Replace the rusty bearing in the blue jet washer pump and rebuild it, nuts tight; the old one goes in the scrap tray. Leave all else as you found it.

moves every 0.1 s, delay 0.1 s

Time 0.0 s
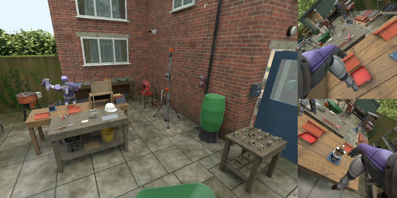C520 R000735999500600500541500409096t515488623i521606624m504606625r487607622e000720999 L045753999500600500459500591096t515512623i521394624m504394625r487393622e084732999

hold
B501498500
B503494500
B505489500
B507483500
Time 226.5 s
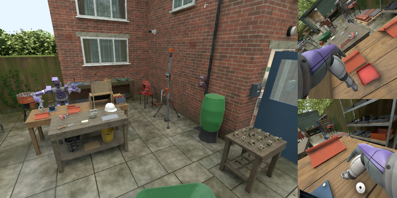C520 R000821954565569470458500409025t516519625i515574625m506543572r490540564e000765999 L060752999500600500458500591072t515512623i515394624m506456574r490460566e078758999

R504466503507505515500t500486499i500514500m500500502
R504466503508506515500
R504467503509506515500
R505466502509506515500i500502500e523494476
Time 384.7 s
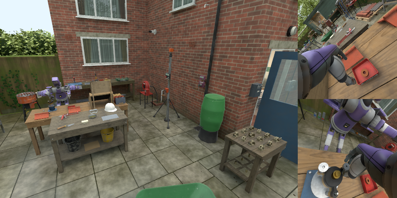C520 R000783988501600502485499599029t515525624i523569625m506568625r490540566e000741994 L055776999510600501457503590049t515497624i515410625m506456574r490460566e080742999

R500499500498442501500t500504500i500495500m500496500e536451518
R499498499499444501500m500495500e528458519
R499499499499452501500t500504500i500495500e517473514
R499500499499474500500t500499500i500495500m500495500
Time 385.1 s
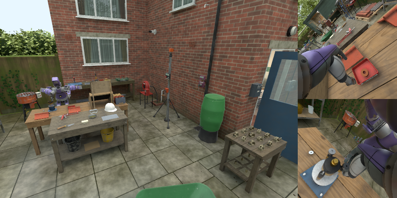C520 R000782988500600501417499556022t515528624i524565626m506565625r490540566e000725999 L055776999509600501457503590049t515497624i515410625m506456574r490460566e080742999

R499500499500491500500t500504499i500497499m500498499r500500499
Rt501511497i499495498m500496498r500500497
Rt501516496i499495498m500496498
R500500500500509500500t501512497i499497499m500497498r500500497
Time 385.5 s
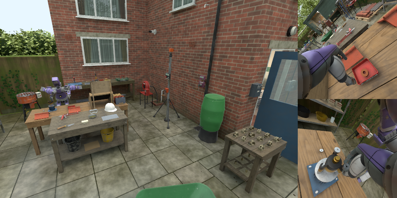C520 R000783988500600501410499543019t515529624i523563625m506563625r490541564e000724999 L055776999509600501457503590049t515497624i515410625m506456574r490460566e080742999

R500500500500530500500i499496499m500495498r500500497e496502498
R500500500500549500500i499495499
R500500500500555500500t502513496i499494498m499494498r500501497e479503494
R500500500500555500500t502514496i499493498m499493498r500501497
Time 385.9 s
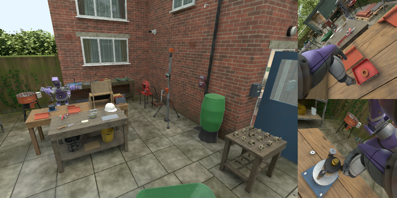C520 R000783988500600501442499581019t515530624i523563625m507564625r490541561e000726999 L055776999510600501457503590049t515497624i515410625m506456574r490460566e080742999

R500500500500556500500t502515496i499492498e458510491
R500500500500556500500m500492497r500501497e448518491
R499500500500557500500e443520494
R499500500500556500500r500501498
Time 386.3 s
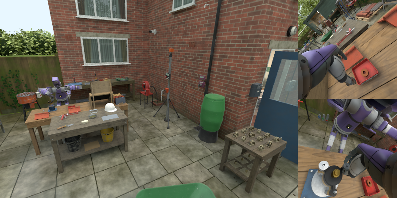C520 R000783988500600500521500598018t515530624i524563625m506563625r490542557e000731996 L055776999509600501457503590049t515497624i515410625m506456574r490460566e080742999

R500500500500557499500
R500500500500556499500
R500500499500557500500
R500500499500553500500
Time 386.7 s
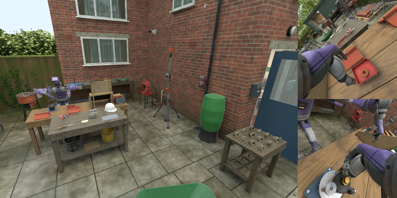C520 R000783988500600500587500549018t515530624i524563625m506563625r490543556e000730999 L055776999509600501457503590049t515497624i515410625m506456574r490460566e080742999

R500500499500545499500
R500500500500540499500
R500500500500538500500
R500500500500538500500e500484508
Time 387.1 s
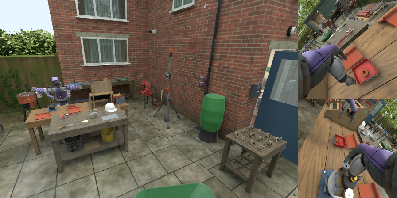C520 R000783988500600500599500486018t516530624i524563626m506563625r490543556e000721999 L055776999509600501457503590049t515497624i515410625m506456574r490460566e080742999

R500500500500538500500e503498500
R500501499500541500500t500509497i499495498m500496498e508506493
R500501499500545500500t500502500i500499500m500499500e518508488
R500500499500541500500t500499500i500501500m500501500e520516484
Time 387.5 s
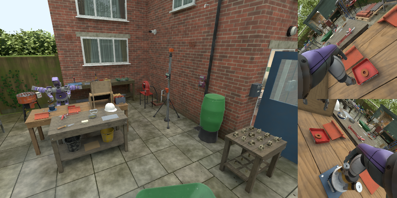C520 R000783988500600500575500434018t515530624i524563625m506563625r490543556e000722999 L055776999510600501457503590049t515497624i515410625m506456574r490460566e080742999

R500500499500504500500t501499500i500502500m500501500e499528489
R500501499500467500500t501498500i500502500m500502500
R499500499500453500500t501498500i500503500m500503500
R500499500500454499500t500497500i500503500m500503500
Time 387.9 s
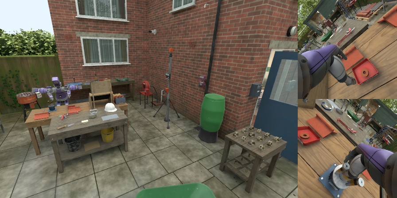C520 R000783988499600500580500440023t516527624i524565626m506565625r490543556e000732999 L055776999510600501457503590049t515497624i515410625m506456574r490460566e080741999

R501500500500454499500t500498500i500502500e493512500
R500500499500455499500i500502500m500501500r500499502
R500500499500455500500m500501500r500499505
R500500499500452500500t499500500r501497506e524512487
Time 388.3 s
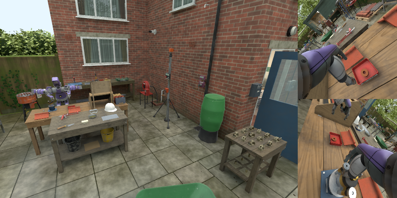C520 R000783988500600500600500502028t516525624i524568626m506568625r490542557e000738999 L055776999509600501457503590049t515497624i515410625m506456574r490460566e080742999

R501500500500446500500r500498506
R501500500500443500500r500499505
R501500500500443500500e548506487
R500500501500444500500
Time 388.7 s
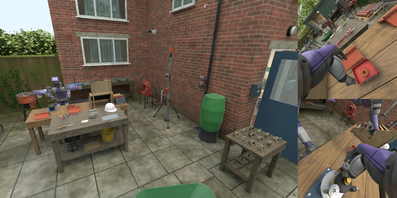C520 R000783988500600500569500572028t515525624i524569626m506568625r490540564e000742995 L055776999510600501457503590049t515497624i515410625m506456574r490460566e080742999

R500500500500444500500r500500501e555499493
R500502500499443501500t500499500
R501500500499443501500t500502500i500497500m500498500e550489503 Le500500500
R501500500499442501500t500504500i500494500m500496500e545473509
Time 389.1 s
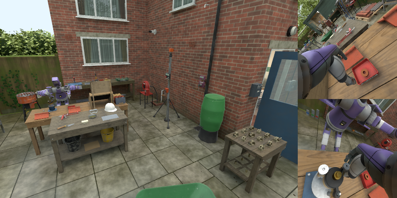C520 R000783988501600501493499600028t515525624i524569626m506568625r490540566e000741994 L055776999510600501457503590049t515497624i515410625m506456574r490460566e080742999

R500499500498446501500m500496500e537459514
R499499500498465501500t500504500i500494500m500496500e522468512
R499499499499487501500t500499500i500499499m500496500
Rt500505499i499496499m500499500
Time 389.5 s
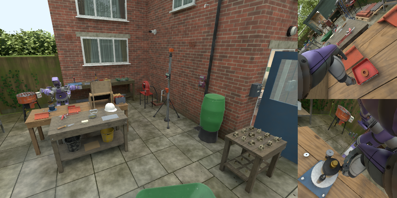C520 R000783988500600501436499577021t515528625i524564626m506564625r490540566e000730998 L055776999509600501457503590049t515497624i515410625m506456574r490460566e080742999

R499500499t501511497i499495498m500497498r500500497
R500500499499503500500t501514496i499493498m500496497
R500500500500521500500t501511497i499495498m500496498r500500497
R499500500500542500500t501511497i499494498m500495498r500500497e477500496
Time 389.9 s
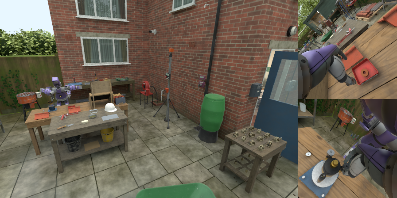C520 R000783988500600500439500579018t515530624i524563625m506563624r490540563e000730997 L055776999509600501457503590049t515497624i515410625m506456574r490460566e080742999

R499500500500554500500m500495499
R500500500500556500500t502512497i499493499r500500497e457498497
R500500500500557499500t503513496i498493498m500493498r500501497e448506497
R500500500500556499500t504515496i498492498
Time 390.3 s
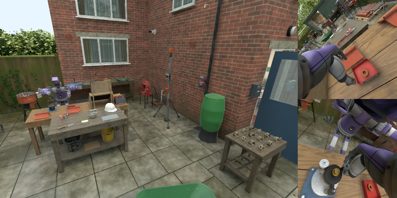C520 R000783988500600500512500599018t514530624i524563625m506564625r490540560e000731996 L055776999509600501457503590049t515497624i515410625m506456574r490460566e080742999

R499500500500557499500t503516495i498491497m500493497r500501498
R500500500500557500500r500501498
R500500499500556500500e454497514
R500500499500556499500
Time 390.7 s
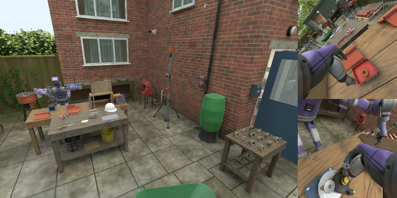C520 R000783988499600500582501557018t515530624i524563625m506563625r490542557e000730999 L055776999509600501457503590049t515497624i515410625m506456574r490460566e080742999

R500500500500550499500r500501499
R500500500500542499500e484477516
R500500500500538499500
R500500500500537500500e497481510
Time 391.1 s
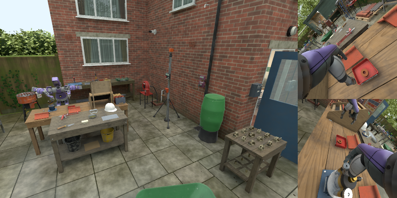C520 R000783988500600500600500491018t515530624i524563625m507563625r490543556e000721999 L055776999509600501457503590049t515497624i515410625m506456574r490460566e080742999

R500500500500537500500e501493503
R500500500500539500500t502513497i499493498m499494498e505503496
R500500500500542500500t501505499i499497499m500498499e513509490
R500500499500547500500t500499500i500501500m501500500e523511485
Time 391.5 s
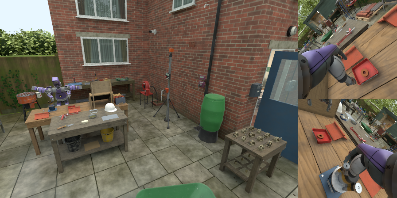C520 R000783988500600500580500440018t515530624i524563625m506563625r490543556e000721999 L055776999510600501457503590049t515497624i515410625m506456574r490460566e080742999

R501500499500521500500t500499500i500501500m501501500e510526485
R501500499500480500500t500498500i500502500m500502500
R499500499500456500500t501499500i500503500m500502500
R499500500500453499500t500498500i500503500m500503500
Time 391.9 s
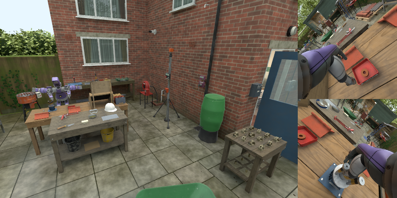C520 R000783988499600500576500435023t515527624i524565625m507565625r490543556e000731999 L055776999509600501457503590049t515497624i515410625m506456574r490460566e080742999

R500500500500454499500i500502500
R501500499500455500500i500502500r500500501
R500500499500455500500r500499505
R500500500500452500500m499501500r500497506
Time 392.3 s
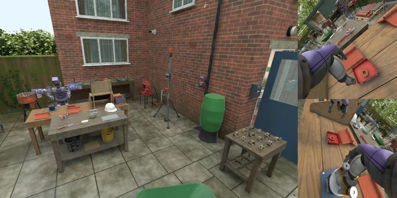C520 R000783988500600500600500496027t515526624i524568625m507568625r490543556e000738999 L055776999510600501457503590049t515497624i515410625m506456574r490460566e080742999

R500500500500447500500t500499500i499501500r500498507
R501500500500444500500r500499505e540511484
R501500500500444500500r500500504
R501500500500443500500e552502489
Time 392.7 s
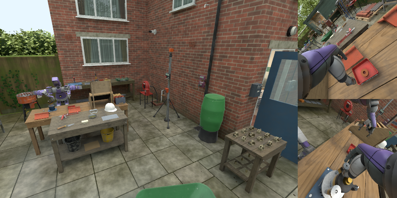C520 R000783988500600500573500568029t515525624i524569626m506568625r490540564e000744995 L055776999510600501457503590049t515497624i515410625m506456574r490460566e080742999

R500501500500444500500i500499500
R500501500500444501500t499504500i500495500m500496500
R500501500499444501500e550491501
R501500500498444501500i500494500m500496500e544473507 Le500501500
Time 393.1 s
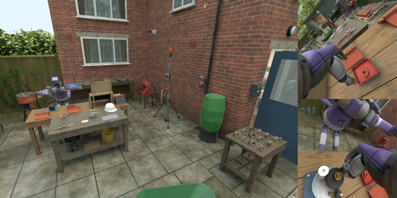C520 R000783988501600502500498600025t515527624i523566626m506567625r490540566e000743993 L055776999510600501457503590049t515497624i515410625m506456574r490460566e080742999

R500499500498444501500t500499500i500495500m500496500e540456513
R499499500499469501500t500501500i500499500m500501500e523462512
R499499499499514501500t501508498i499496498m500498499r500500499e494480505
R498500498499545501500t501514496i499493497m500496498r500500497
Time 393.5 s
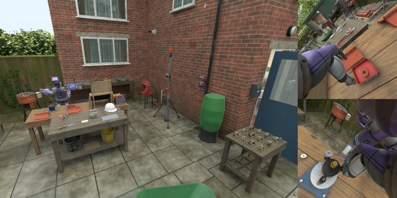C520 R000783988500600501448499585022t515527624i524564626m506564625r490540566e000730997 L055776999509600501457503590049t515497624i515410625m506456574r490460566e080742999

R498500498499555500500
R499500499500557500500t504513497i499492498r500500497
R499499500500558500500t505514497m500494498r500500497e446508499
R499499500500558500500t505515496i498491498
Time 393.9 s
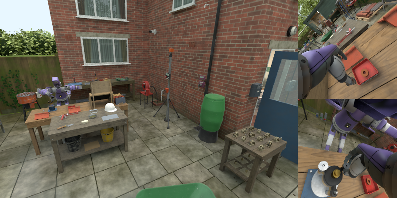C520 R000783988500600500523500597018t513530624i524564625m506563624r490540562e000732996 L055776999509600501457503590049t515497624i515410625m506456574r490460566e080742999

R498500500500558500500t505516495i498490497m500493497r500501497e445495511
R498500500500557500500m500493498r500501497
R499500500500558500500e454493517
R499499501500554499500t505515496r500501497
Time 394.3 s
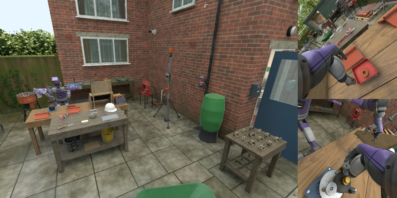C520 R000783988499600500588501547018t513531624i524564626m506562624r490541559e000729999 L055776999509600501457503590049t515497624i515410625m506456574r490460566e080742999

R499499501500545498500
R500499501500540499500e489476515
R500500501500538500500t505516495r500501499e496477512
R500500501499537500500e499488506
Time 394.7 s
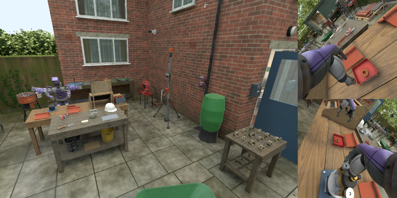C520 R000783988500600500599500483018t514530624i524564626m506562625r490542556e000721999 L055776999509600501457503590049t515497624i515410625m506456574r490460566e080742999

R500500501499538500500e502497500
R501500501500540500500t502508498i499494499m500497499e509505493
R501500501500546500500t499500500i500499500m500499500r500499500e519511486
R501499501499543499500t500499500i500501500m500501500e523511485
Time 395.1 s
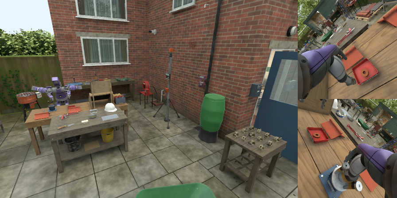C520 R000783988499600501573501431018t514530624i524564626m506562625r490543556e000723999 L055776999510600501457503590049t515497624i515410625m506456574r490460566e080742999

R501499500498524499500t500498500i500502500m500502500
Rt501498500i500503500m500502500
Rt501498500i500503500m500503500
R501500500500501500500t501497500i500503500m500503500
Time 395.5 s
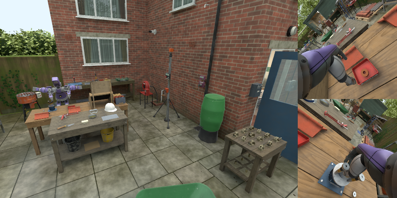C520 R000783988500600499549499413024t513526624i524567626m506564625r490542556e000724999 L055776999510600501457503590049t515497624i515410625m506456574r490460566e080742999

Rt501498500
R500500500500500500500t501499500m500502500r500499505
R500500501500491500500m500502500r500498506e492513498
R500500501500471500500r500498506
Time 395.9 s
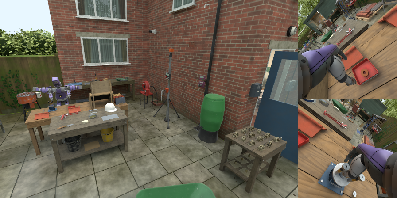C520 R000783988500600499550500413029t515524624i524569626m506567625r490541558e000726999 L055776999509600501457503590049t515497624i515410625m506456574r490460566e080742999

R499500499500455500500r500500506
R499499499500452499500
R500500500500453499500
R501500499500455499500
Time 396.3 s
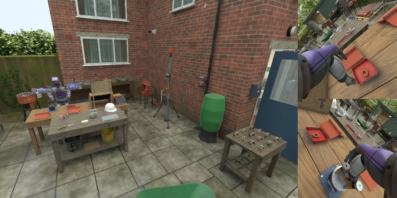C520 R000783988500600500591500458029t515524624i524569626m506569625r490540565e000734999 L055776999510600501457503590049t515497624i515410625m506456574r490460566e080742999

R500500499500455500500r500500501
R500500499500453500500
R500500500500448500500
R501500500500445500500
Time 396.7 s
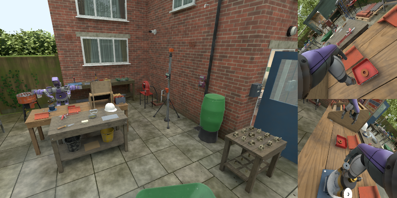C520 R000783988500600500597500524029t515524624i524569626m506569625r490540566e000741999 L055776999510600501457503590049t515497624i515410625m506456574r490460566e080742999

R501500500500443500500e545508485
R500500501500444500500
R500500501500442500500
R500502499499443500500t499503500i500494499m500497500e556499494
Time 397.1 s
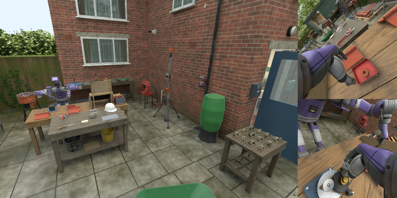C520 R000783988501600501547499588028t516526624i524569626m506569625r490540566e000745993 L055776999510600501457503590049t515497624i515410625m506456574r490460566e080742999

R501501499499444501500t500504500i500493499m500496500
R500500501499444501500m500496500e547482504 Le500500501
R500500501499444501500t500504500i499500500m500496500e541460511
R500499499498455501500t500499500i500501500m500496500e532455514
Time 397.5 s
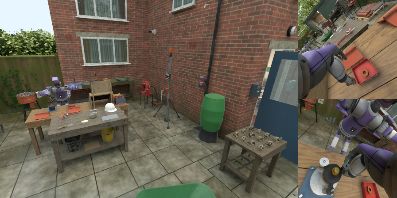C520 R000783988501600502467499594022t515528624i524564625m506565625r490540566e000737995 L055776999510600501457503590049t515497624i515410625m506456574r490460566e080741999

R499498499498496501500t500506498i500497499m500499499r500500499e508473507
R498500499499535501500t500512497i499492498m500496498r500500497
R498500498500553500500t501513496
R499500499500556500500t503513496i499493498m500495498r500500497e456499497
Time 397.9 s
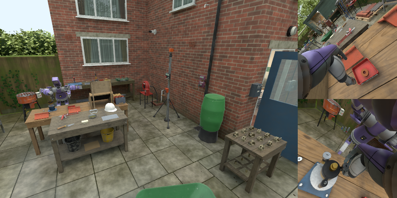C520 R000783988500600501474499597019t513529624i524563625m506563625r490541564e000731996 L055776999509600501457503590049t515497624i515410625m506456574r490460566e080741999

R499500500500558501500t504514496i499492498r500500497e448500500
R499499500500558500500t504514496m499494497e444506502
R499499500500558500500t504515496i498491498m499493498r500500497
R499500500500558500500r500501497
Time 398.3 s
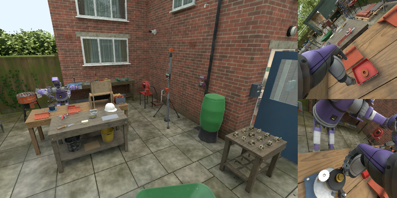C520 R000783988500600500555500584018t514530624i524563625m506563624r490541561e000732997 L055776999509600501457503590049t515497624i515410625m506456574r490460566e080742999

R499500500500557500500
R499500500499556499500r500501497
R500499500499549499500
R500499500500542499500
